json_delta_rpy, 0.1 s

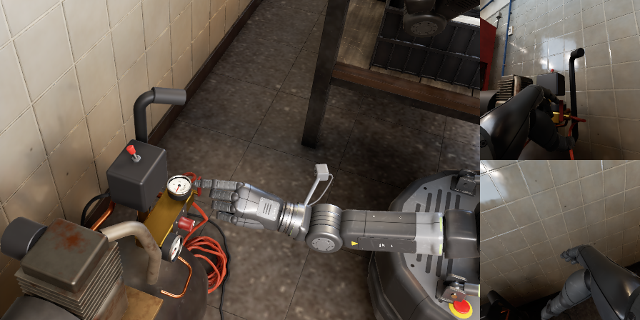R 555 -83 771, 48 67 -56, 85 -51 12, 96, tips 15 -12 123, 21 106 124, 4 106 125, -13 107 122, -28 104 102. L 603 253 442, 91 -18 -38, -42 -52 -75, 49, tips 15 -4 124, 14 -92 126, 6 -44 75, -10 -40 66, -22 -39 60. Camera 356 872 1211, 22 -67 -72, -93 -36 5

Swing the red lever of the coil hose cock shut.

{"right": {"position": {"x": 0.0, "y": 0.1, "z": 0.0}}, "left": {"position": {"x": 0.0, "y": 0.1, "z": 0.0}, "grip": 0.49, "index": {"index_x": 0.3, "index_y": 0.9, "index_z": -0.1}}}
